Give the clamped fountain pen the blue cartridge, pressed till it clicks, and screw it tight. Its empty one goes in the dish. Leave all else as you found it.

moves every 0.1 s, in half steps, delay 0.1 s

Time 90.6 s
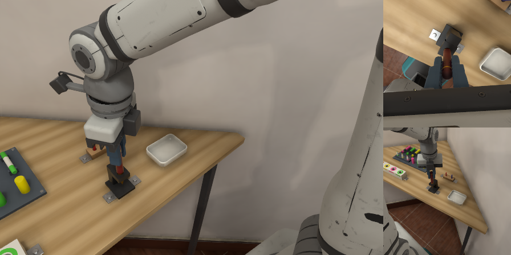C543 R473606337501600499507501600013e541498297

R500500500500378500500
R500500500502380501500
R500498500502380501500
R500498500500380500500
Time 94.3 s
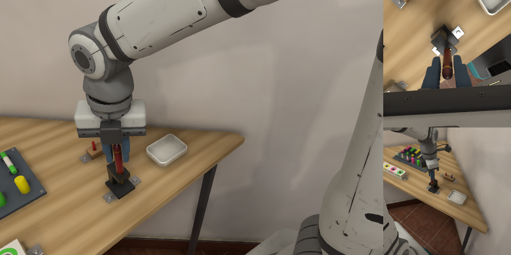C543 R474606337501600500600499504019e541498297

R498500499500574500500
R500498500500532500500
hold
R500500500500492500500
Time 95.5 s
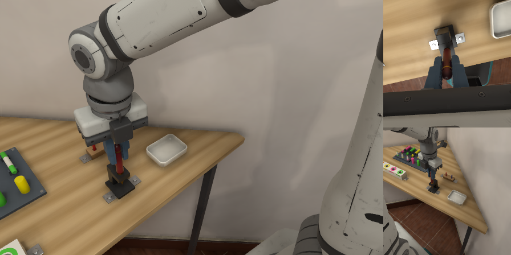C543 R474606337501600500567500574013e541498297

R500498500500380500500
R500498500500380500500
R500498500500380500500
R500498500500380500500
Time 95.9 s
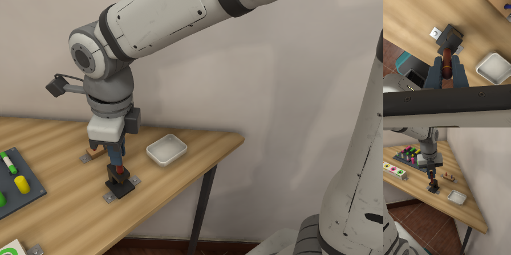C543 R474606337501600499484501599013e541498297

R500498500500380500500
R500498500502378501500
R500498500502378501500
R500498500500380500500
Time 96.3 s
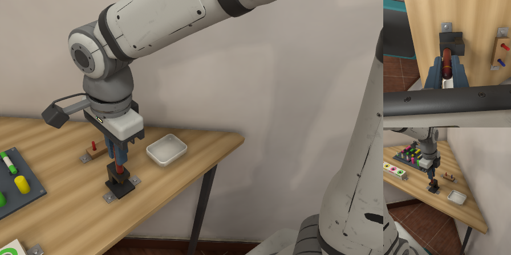C543 R474606337501600500419501558013e541498297

R500496500500380500500
R500496500500380500500
R500496500500380500500
R500494500500388500500
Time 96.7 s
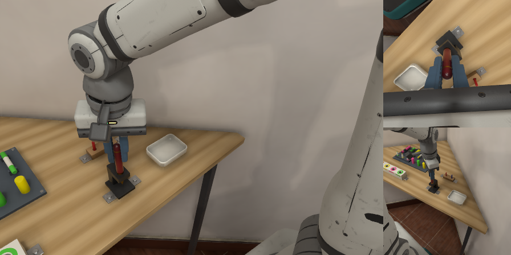C543 R474606337501600500404501473013e541498297

R500494500500430500500
R500494500500474500500
hold
hold
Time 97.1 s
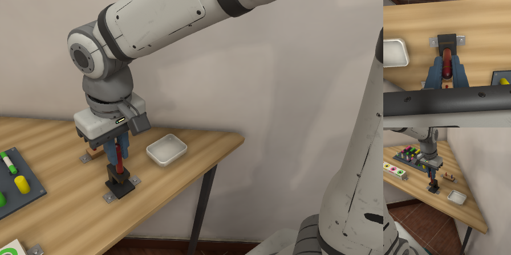C543 R474606337501600500431501427014e541498297

R500496500500500500510
R500496500500502500506
R500498500
R502502501500510500500
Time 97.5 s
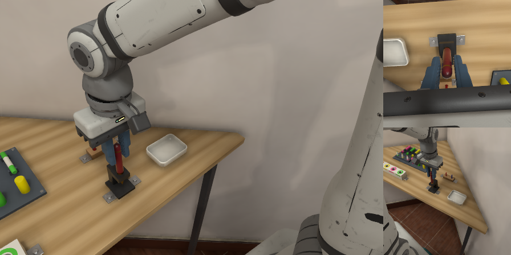C543 R473605337501600500431501428023e541498297

R500502500500550500500
R500500500500594500500
R500500500500614500500
R500500500500618500500
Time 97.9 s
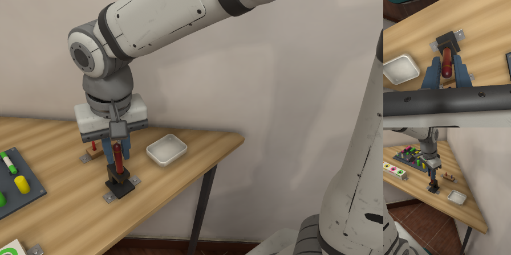C543 R473606337501600500406501467020e541498297

R500500500500620500500
R501500498500620500500
R502500501500620500500
R502500501500618500500
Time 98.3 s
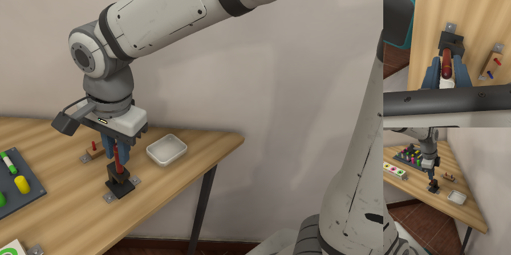C543 R473606337501600499415501553020e541498297

R500500500500618500500
R500500500500620500500
R500500500500620500500
R500500500500620500500
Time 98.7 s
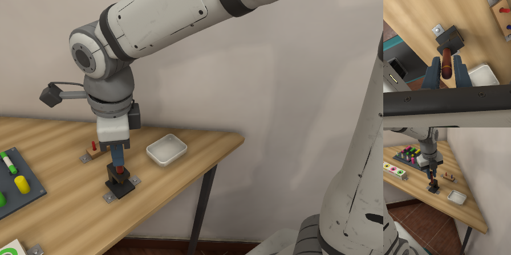C543 R474606337500600500487500599020e541498297

R501498498500618500500
R501498498498618499500
R500500500498620499500
R499500502500620500500
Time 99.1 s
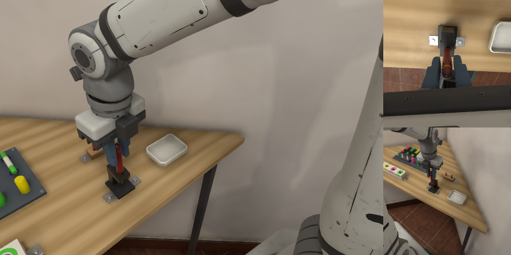C543 R474606337501600500577500564020e541498297

R500500500500618500500
R501500498500618500500
R500500500500620500500
R500500500500612500488
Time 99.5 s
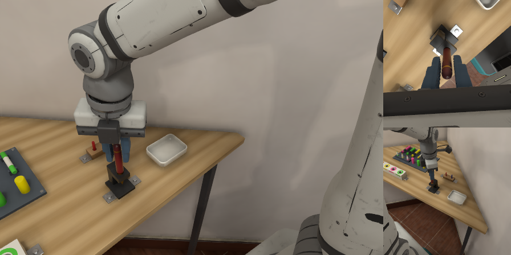C543 R474606337501600500598499481020e541498297

R500498500500574500500
R500500500500532500500
hold
R500500500500492500500
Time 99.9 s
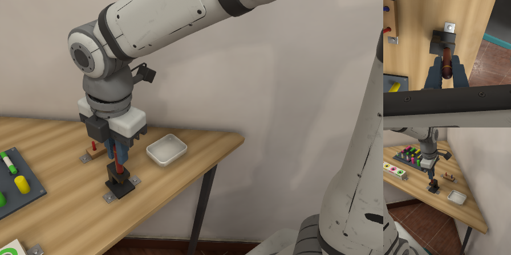C543 R474606337501600500586499449014e541498297

R500500500500450500500
R500500500500406500500
R500500500500384500500
R500500500500380500500
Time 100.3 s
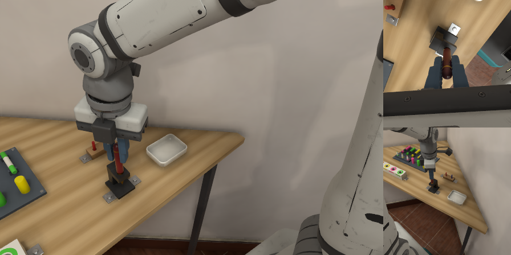C543 R474606337501600500600499505013e541498297

R500500500500380500500
R500500500500380500500
R500500500500380500500
R500500500500380500500
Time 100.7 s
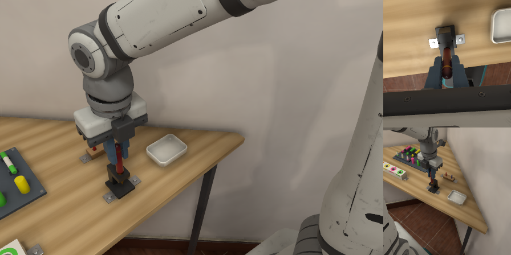C543 R474606337501600500567499574013e541498297

R500500500500380500500
R500500500500378500500
R500500500500378500500
R500500500500380500500
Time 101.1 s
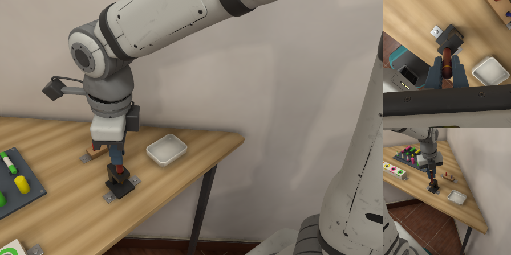C543 R474606337501600500484500599013e541498297

R500500500500380500500
R500500500500380500500
R500498500500380500500
R500498500500380500500
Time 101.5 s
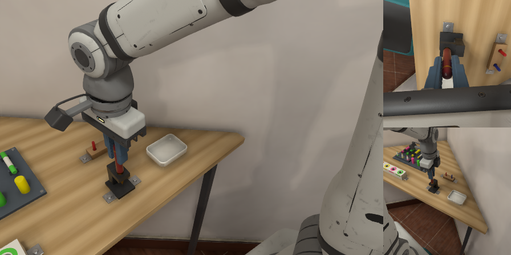C543 R474606337501600500413501549013e541498297

R500498500500380500500
R500496500500380500500
R500496500500380500500
R500496500500388500500
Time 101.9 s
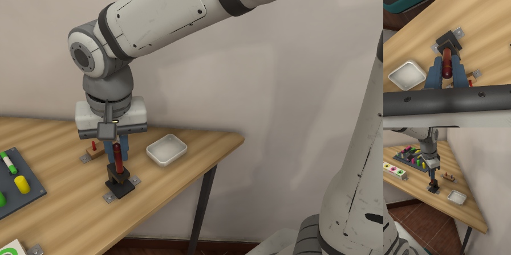C543 R474606337501600500407501463013e541498297

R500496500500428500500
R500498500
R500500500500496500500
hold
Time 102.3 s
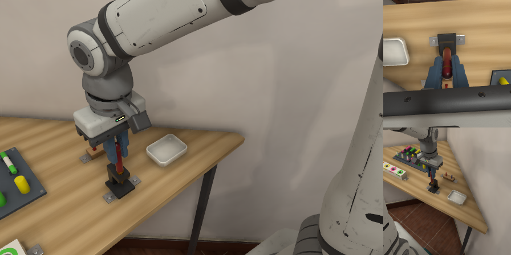C543 R473605337501600500431501427013e542498296

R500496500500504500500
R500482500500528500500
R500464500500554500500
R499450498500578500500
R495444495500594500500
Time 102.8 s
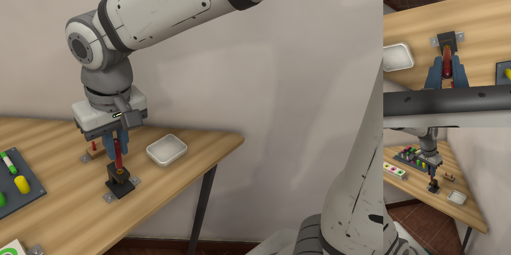C543 R473601337501600500418501443014e543497295

R479452484500600500500
R464468472500602500500
R451484464500604500500
R448496462498604499500
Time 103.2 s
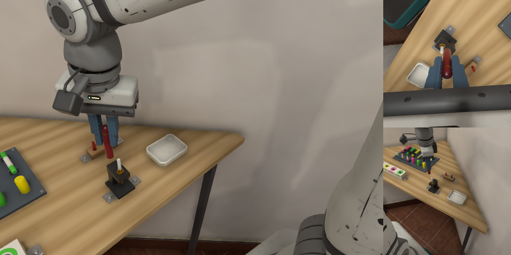C543 R469591334501600500401501512013e545497293

R448508462498604499500
R452520463500604500500
R463536469499604502500
R476550481499604502500
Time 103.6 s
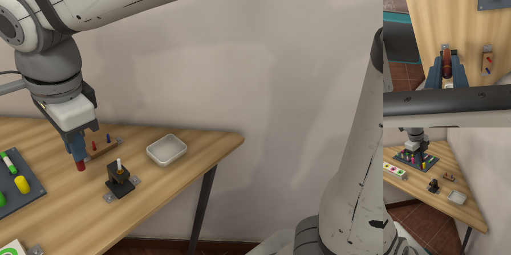C543 R458593326502600500437501578013e538498294

R487560493500604500500
R495564497500604500500
R498564499499604502500
R502564501499604502500
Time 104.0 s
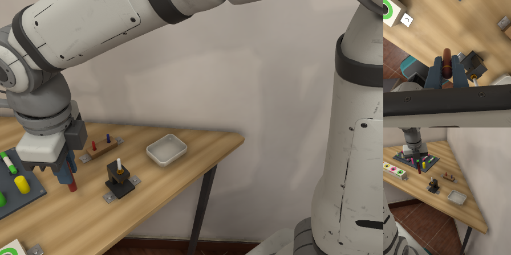C543 R455605323501600500510500600013e531500296

R502562501500598500500
R500554500500586500500
R500538500500554500500
R500522500500522500500
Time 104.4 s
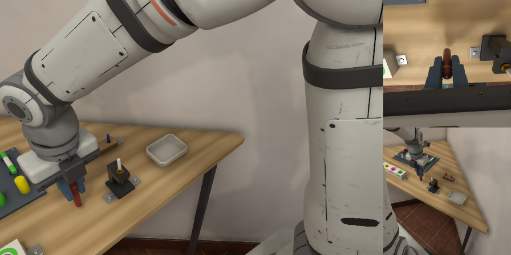C543 R455619323501600500576499565013e523503299

R500516500
R500512500
R500506500
hold
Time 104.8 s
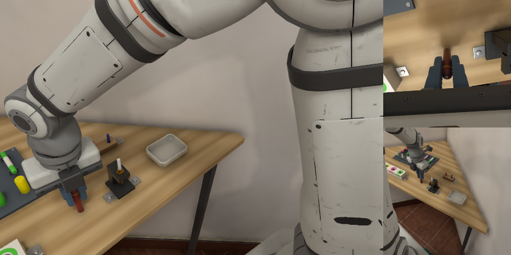C543 R455623323501600500579499561013e522504299

hold
R500502500500500500513
hold
hold
hold
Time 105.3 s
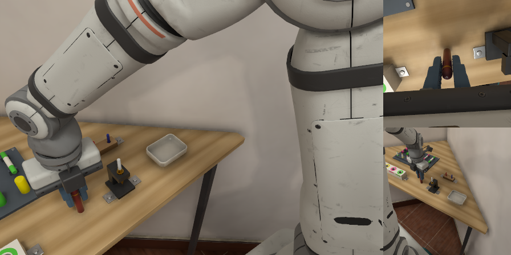C543 R455623323501600500579499561020e522504299

hold
hold
R501488498
R501470498
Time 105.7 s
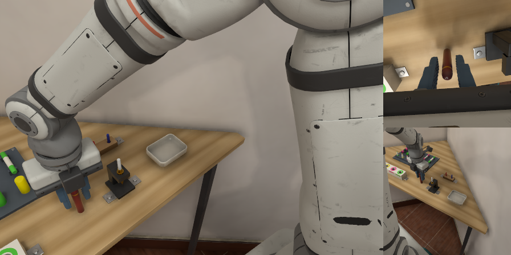C543 R455623323501600500579499561026e521504299

R500444500
R500420500
R507414504
R517426513
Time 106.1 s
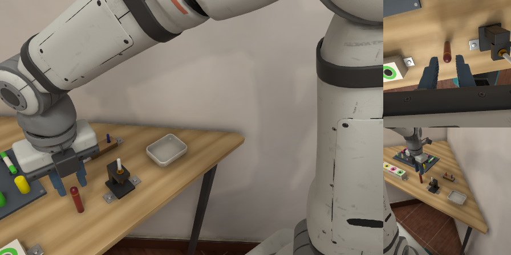C543 R455609323501600500579499561026e528501297

R536450528500500500496
R560476547
R571496554
R567508551
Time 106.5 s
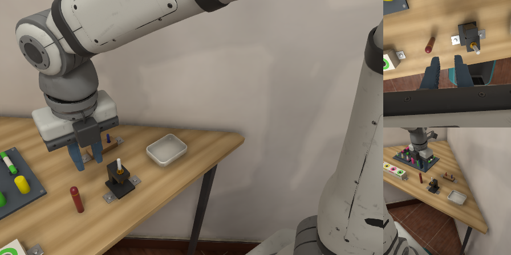C543 R465600330501600500579500561022e538498295

R548524537
R528540520
R511544507
R503538503
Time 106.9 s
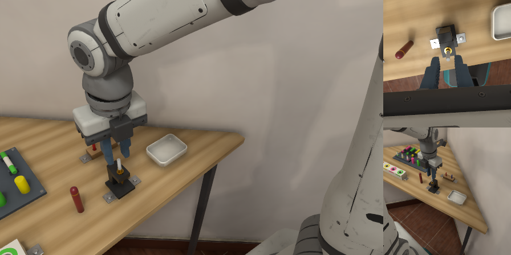C543 R473607337501600499579500561022e541498296

R502524501
hold
R498502499
R500500500500500500478
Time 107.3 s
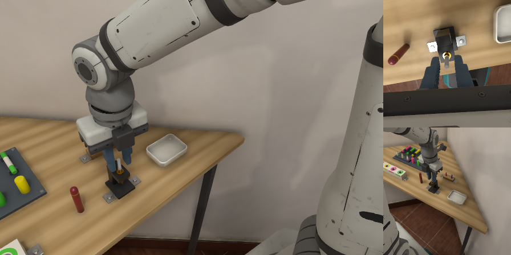C543 R474611337501600500579499561022e539498298

hold
hold
hold
hold
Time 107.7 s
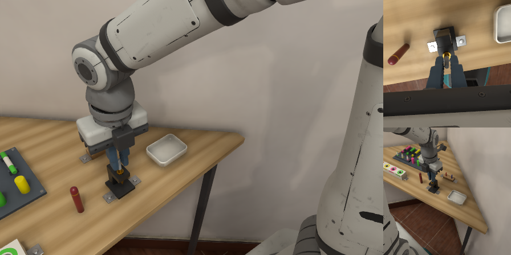C543 R474611337501600500579500561006e539498298

hold
hold
hold
R500490500
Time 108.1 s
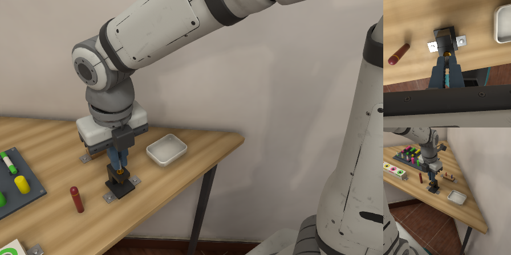C543 R474611337501600499579500561005e539498298

R499478502
R505468505502500501500
R511470513
R527478538505500503500
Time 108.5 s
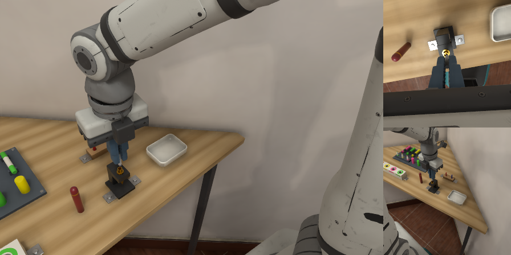C543 R474606338501600500579499561005e541498297

R545490566511500507500
R557498583514500510500
R561500590515500512500
R561510590516500510500
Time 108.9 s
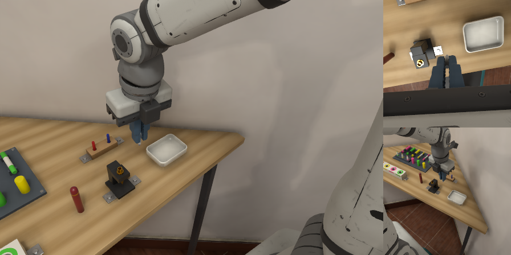C543 R484604352494600507579500561005e547497296

R557520583516500510500
R541544563516500508500
R527562540514502508500
R511558520511500507500
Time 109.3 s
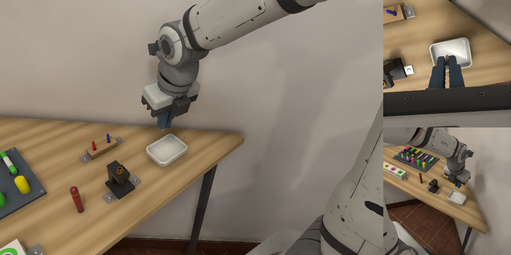C543 R495613368486597519579500561005e548497300

R502540507507500504500
R500518500
R500506500
hold
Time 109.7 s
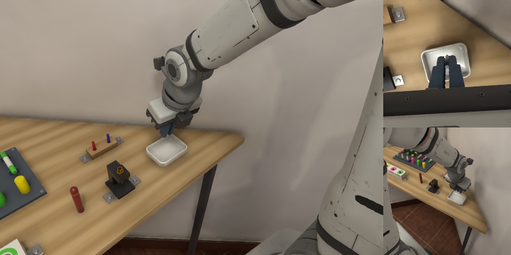C543 R495618369484596522579499561005e547498303

hold
R499514496
R500528492
R500534492
R500528492499500502516
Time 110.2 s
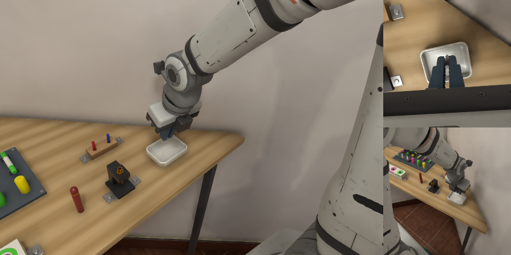C543 R495621368485596522579499561005e545498304

R499516496
hold
R500500500
hold
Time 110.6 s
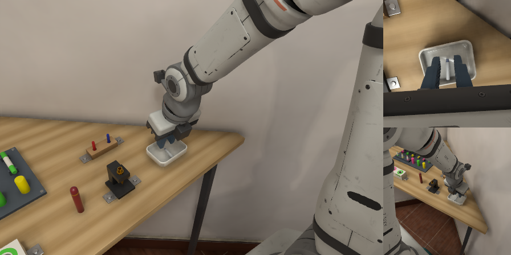C543 R495625367484596522579500561021e544499306

hold
R498482499499500498500
R494466498495500495500
R475458500491500494500
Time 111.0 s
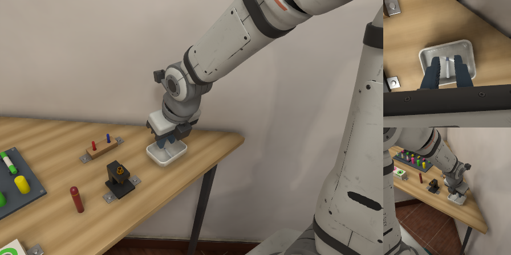C543 R495623367485597521579499561021e545498304

R452464502489500493500
R427480503486500490500
R410494503485500488500
R401500505485500488500
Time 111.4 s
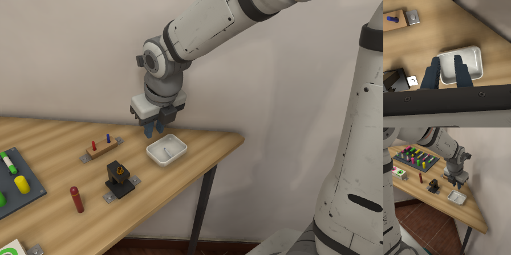C543 R483616368491599512579499561021e537501309

R402500503486500490500
R413500502487500493500
R429502502489500493500
R456508503493500496500
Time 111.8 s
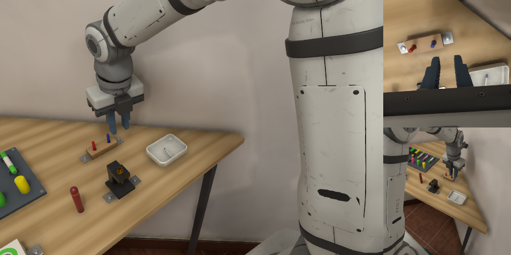C543 R465617369499600503579499561021e525506315

R479514501496500499500
R494510500
hold
hold
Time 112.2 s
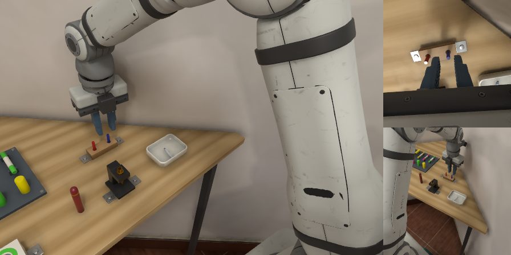C543 R459619369501600500579499561021e519510319

hold
R502516499
R504532499
R504538499
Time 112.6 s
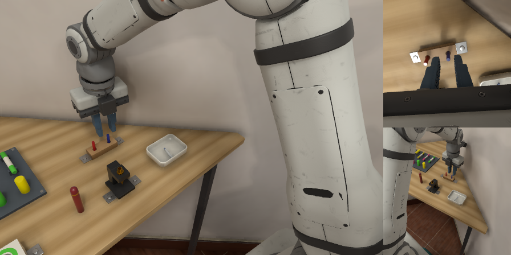C543 R459621369501600500579500561021e519510319

R504532499
R502518499
hold
hold
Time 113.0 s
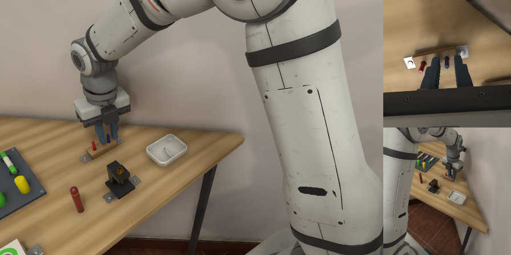C543 R460627369501600500579500561021e517512321

R500498500500500500478
hold
R500500500
hold
hold
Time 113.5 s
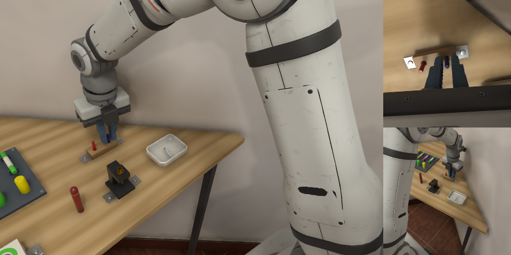C543 R460626369501600500579500561006e517512321

hold
hold
hold
R500486500
R500468500
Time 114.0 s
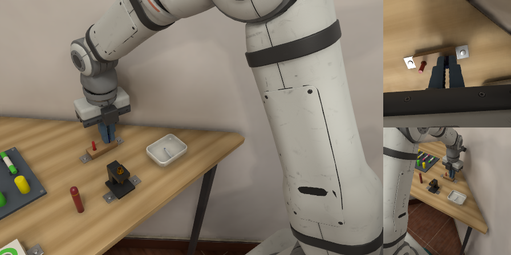C543 R460626369501600500579500561005e517512321

R500448500
R501434498
R508424486
R514420471
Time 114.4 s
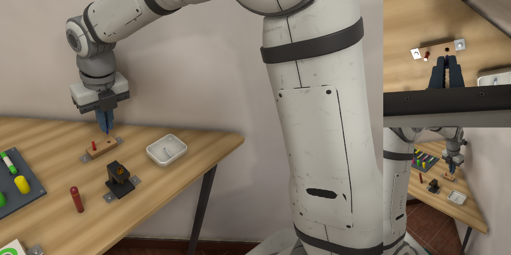C543 R460614368501600500579500561005e521509318

R525440445
R533468420
R541490405
R541498405
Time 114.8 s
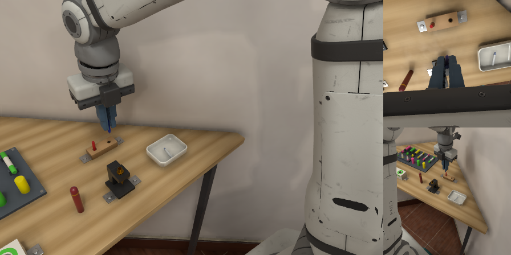C543 R466604355501600500579499561005e531502307

R538502417
R530506431
R519514458
R507520481
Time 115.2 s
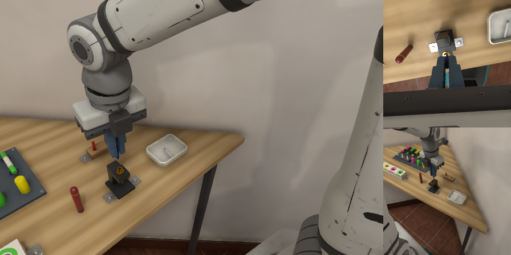C543 R473605338501600500579499561005e541498297

R501514496
hold
hold
hold
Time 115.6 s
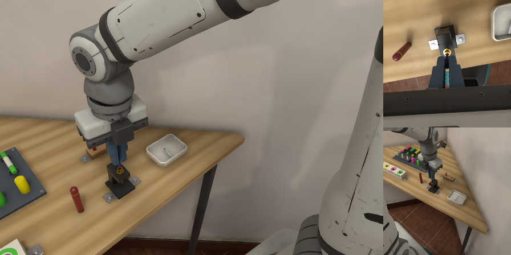C543 R474607337501600500579500561005e541498297

R500504500
R500508500
R500510500
R500512500
